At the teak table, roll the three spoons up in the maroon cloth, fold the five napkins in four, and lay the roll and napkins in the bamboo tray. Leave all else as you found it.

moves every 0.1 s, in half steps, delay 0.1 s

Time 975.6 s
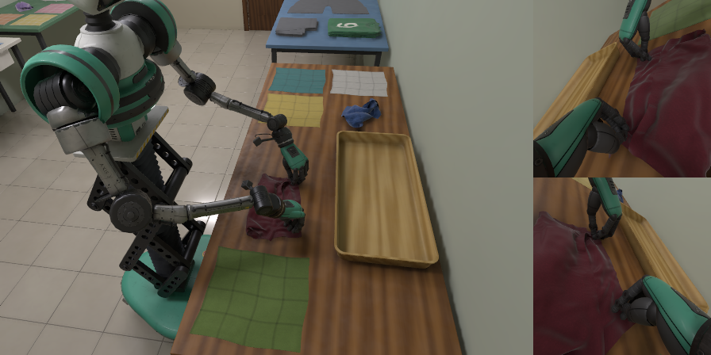C542 R510721441501600501580499559000t515560619i525545624m504543623r487547622l473549609e413657401 L517721495501600499441501580000t514453622i521445625m504444625r487449622l472447610e432659558

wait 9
R500494500500502500500t503510495i494492496l500501500 L498498501
R500490500t502500500i495496498m500501500r500502500l500502500 L498494501
R500488500500504500500t501483504i497506500m500510502r500508500l499507500 L498492501
R500490500500504500500t502482506i500504501m500510504r500505500l499505500 L500492500
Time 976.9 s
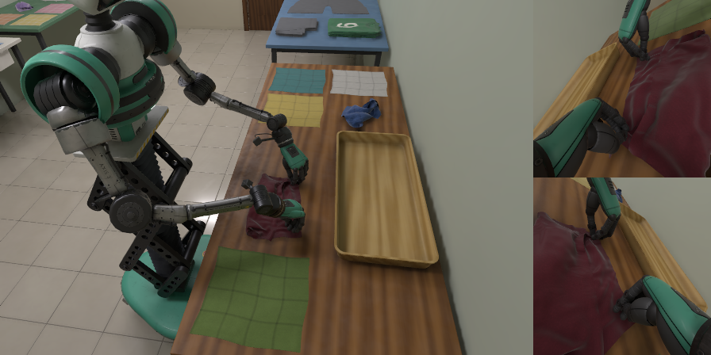C542 R510720441501600501581499559000t513560619i522548625m504542622r487547622l473549609e413657401 L517721495501600499441502580000t514453622i521445625m504444625r487449622l472447610e432659558

R500490500500504500500t502476506i500510501m499514504r500508500l500509500 L500494500
R500490500500504500500t500480507i501508501m499513505r500502500l500503500 L500494500
R500488500502504499500t500474508i501513501m498520506r500507500l500507500 L498492501
R500488500502504499500t499478508i502510502m498515506r500501500l500501500 L498492501
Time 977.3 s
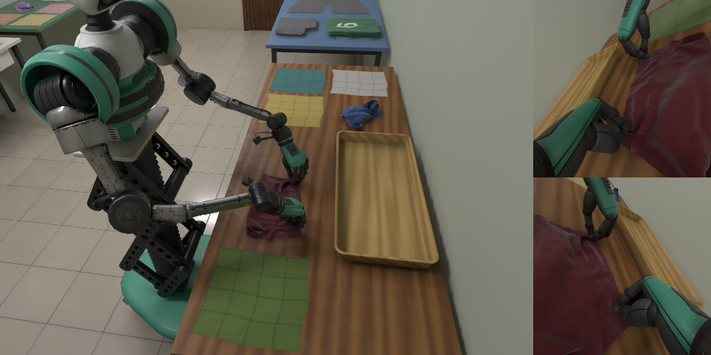C542 R510718441501600501583499556000t514558617i521546622m505542618r487555622l472558609e412657401 L517720495501600499441502580000t514453622i521445625m504444625r487449622l472447610e432659559

R500488500500510500500t499472508i502516504m497521507r500506500l500506500 L496488502
R501484502498514501500t498476507i503512505m498516506r500501500l500501500 L495486503500498500500
R503482501500518500500t498470507i503517505m498518506r500506500l500506500 L493484504
R504482500500518500500t497474508i504513506r501500500l501500500 L493484504
